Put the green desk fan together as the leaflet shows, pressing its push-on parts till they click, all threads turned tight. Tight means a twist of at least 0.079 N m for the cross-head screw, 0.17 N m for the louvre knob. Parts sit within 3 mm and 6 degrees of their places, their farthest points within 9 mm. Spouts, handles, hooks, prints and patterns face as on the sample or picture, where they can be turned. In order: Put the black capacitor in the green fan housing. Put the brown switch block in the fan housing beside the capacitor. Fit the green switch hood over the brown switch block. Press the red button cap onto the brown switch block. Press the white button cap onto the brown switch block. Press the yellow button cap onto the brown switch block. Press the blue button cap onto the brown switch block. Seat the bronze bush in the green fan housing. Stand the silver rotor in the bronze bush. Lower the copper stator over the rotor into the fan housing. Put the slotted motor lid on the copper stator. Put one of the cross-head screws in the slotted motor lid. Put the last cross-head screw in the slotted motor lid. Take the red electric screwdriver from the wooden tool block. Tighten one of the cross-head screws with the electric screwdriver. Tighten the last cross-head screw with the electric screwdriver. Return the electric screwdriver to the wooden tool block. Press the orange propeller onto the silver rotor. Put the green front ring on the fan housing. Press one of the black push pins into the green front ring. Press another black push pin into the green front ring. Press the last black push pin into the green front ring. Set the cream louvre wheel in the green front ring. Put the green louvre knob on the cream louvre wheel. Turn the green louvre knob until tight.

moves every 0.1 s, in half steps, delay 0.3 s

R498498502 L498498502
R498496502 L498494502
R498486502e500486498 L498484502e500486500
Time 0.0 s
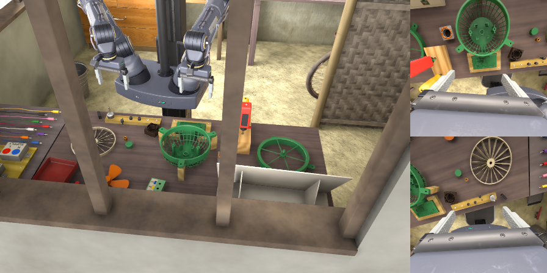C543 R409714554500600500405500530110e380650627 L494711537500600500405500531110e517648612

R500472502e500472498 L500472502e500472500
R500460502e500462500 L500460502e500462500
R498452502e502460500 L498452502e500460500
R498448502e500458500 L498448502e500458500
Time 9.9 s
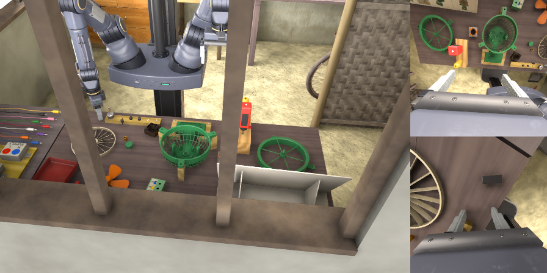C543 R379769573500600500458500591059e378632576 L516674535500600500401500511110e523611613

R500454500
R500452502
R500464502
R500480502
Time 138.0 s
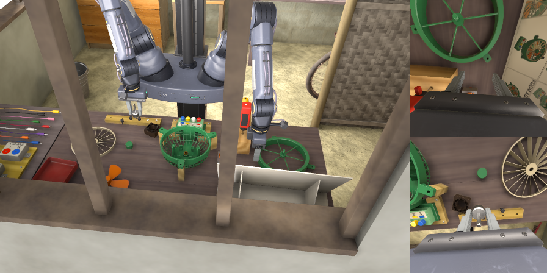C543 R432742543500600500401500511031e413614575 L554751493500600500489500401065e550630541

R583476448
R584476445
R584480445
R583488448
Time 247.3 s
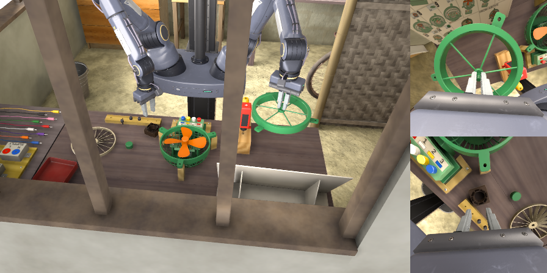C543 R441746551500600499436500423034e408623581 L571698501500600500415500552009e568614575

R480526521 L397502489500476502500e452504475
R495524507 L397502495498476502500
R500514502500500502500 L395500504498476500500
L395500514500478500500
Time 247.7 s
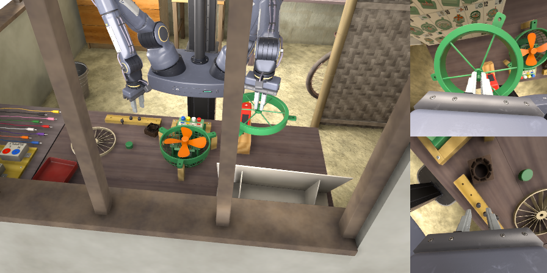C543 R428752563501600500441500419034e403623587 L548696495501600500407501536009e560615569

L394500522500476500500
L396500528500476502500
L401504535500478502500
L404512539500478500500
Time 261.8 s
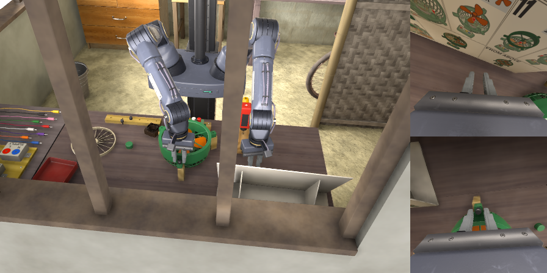C543 R480746478499600500401499513025e446655542 L550752476500600500401500485020e554643538

R459462558500514500500
R443478580500520500500e440436545
R437492589502522498500e439442550
R436500591502522498500e450448554
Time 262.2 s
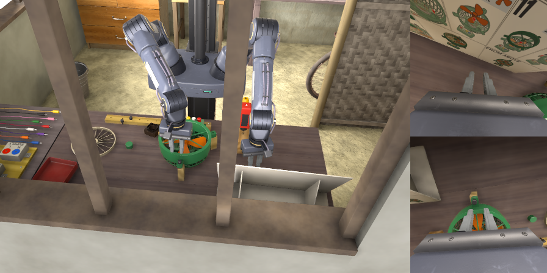C543 R476735483499600499402500517027e443647546 L550752476500600500401500485020e554643538

R436506591500522500500e458452554
R434510594500524502500e460456553
R436510593502522500500
R436512591502522500500
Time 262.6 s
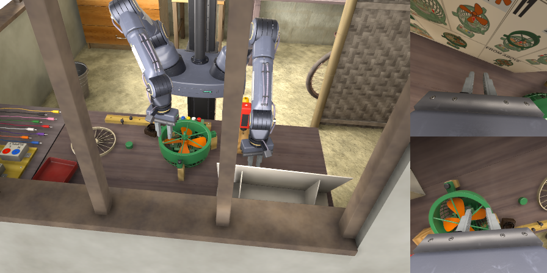C543 R463734502500600500406500533034e431633557 L550752476500600500401500485020e554643538

R436512591500522500500
R436510591500522502500
R438510591502524500500
R438512591502524500500
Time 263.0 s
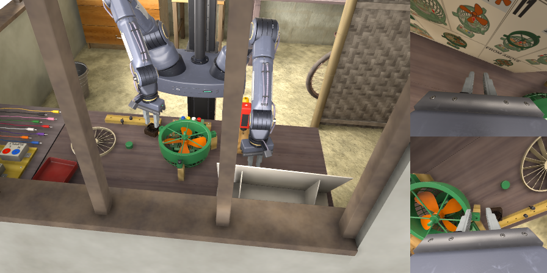C543 R449737522500600500413500549034e423624570 L550752476500600500401500485020e554643537

R436516591500522500500
R436518593500522502500
R438524591500522502500
R440532584500522500500
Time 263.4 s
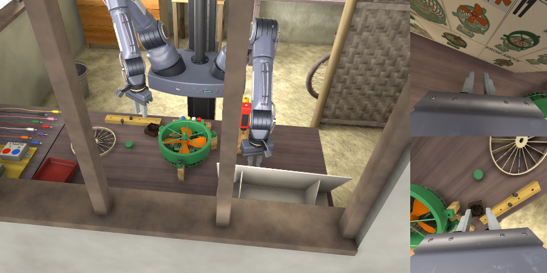C543 R435740541500600500423500563034e418618582 L550752476500600500401500485020e554643537

R449544570500518500500
R462552553502512500500
R482546528
R494532509500502502500
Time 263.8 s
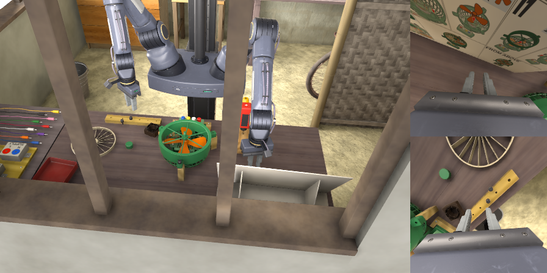C543 R422746560500600499434501575034e414616591 L550752476500600500401500485020e554643537

R500516502
hold
R500500502
hold
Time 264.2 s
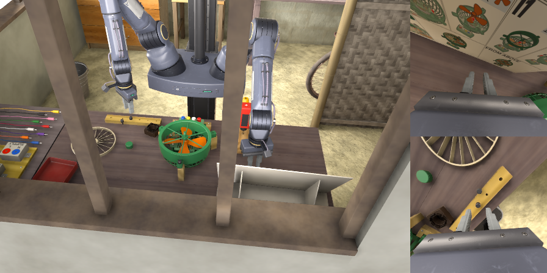C543 R418755565500600500437500578034e412620583 L550752476500600500401500485020e554643537

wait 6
R502500500
hold
hold
hold
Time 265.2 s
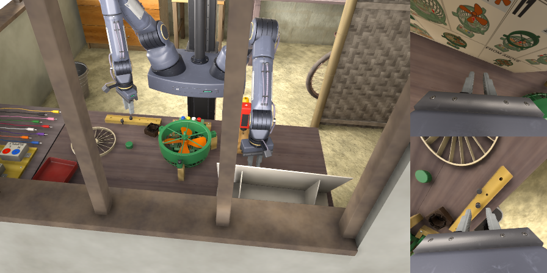C543 R418755565500600500437500578034e413620582 L550752476500600500401500485020e554643537

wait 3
R500510502
R500524502
R500536502
R500542502
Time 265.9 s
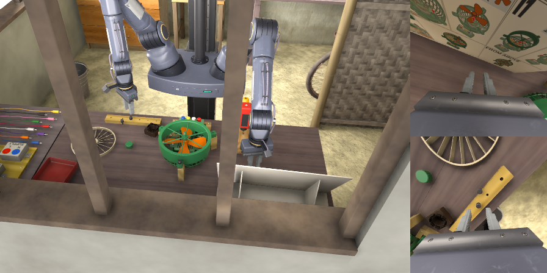C543 R418756564500600500437500578034e413620581 L550752476500600500401500485020e554643537

R500540502
R500530502
R500514502
hold
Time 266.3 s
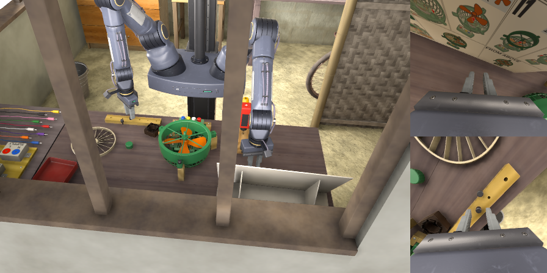C543 R418764564500600500437500578034e416626571 L550752476500600500401500485020e554643537

hold
R500500502500500500467
hold
hold
R500498502
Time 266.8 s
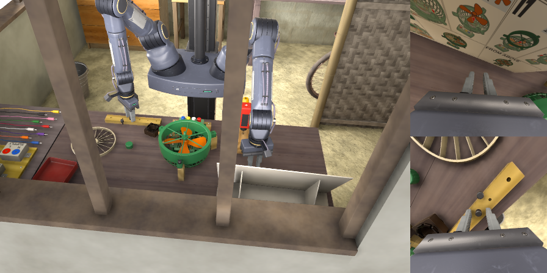C543 R418767564500600500437500578034e419630565 L550752476500600500401500485020e554643537

hold
hold
hold
hold
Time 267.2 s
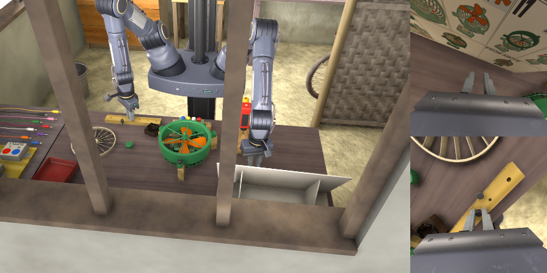C543 R418767564500600500437500578014e419630565 L550752476500600500401500485020e554643537

R500484502
R500468502
R500446502e464456581
R504432501
R517436494
